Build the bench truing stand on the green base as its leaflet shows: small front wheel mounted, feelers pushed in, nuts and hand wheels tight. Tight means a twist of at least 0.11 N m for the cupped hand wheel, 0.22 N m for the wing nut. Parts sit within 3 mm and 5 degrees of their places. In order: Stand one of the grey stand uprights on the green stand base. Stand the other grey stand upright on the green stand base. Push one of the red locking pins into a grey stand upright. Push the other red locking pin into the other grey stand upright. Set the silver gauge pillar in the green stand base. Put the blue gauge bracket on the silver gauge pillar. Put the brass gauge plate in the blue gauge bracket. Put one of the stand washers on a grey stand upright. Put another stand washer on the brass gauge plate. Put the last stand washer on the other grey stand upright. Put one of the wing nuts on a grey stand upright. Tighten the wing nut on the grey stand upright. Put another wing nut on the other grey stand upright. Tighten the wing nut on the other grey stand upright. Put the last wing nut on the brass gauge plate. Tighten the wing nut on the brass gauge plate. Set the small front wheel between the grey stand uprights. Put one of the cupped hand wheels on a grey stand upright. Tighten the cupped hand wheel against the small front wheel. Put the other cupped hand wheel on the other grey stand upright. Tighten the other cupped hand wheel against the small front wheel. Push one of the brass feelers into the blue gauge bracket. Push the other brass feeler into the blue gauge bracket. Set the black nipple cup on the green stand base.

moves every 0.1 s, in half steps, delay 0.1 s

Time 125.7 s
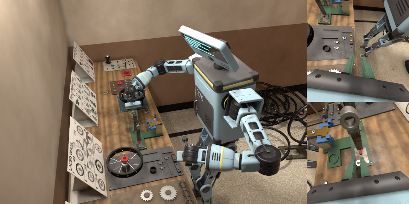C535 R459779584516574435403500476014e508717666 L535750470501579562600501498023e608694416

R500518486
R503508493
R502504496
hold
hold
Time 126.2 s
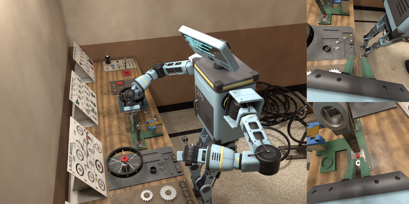C535 R458784580516574435403500476014e506719663 L535750470501579562600501498023e608694416

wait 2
R500502500501500502500
R499506503503500505500
R499510503505502504500
R499512503
R500512500501500502500
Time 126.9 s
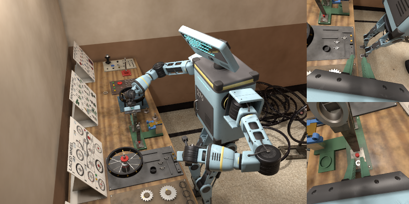C535 R458785580514576437403498477014e506719663 L535750470501579562600501498023e607694416

R500512500
R500508500
R500504500
hold
hold
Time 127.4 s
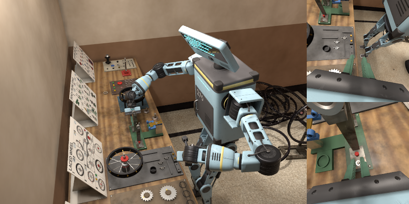C535 R458788580513576437403498477014e506720662 L535750470501579562600501498023e607694416

R500500500500500500508
hold
hold
hold
R499492503
R500472512
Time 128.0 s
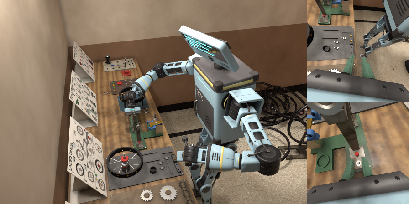C535 R458788580513576437403498477022e506720662 L535750470501579562600501498023e607694416

R507456522
R524452530
R544456534
R561460534
R570464526502504499503
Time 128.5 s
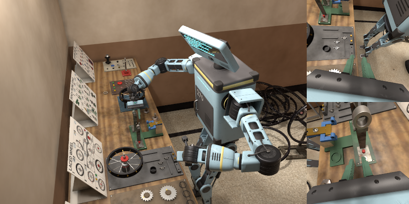C535 R464776587513577437403497477022e511714672 L535750470501579562600501498023e608694416

R568458506502510499500
R557448477503518498500
R538444444506526498500e495468503
R525448421506530498500e472472480
R520452410504534499500
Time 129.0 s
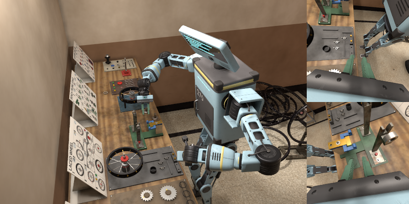C535 R479765584505578438401498490025e517706682 L535750470501579562600501498023e608694416

R521460408504538499500
R521468405504538499500
R520478406503538501500
R518488414500536500500
R517496424500532500500
